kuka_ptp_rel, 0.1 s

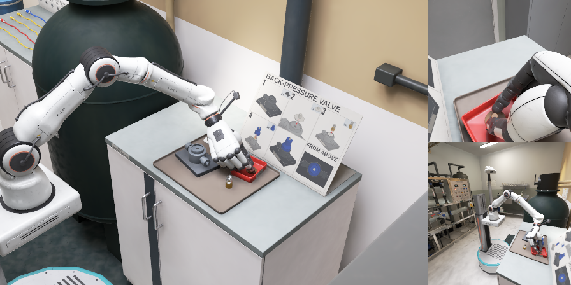R joints 17 47 80 -80 71 147, 693 -402 894, 42 -42 -80, -71 -71 0, 1, tips 22 50 177, 23 81 179, 9 63 92, -14 60 82, -31 58 74. Torso joints 505. Camera -477 -1286 2055, 60 54 -59, 68 -73 2

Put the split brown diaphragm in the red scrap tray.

GRIP(2.8)
SET_thumb({thumb_x -0.1, thumb_y -1.6, thumb_z 0.4})
SET_index({index_x 0.1, index_y 1.6, index_z 0.5})
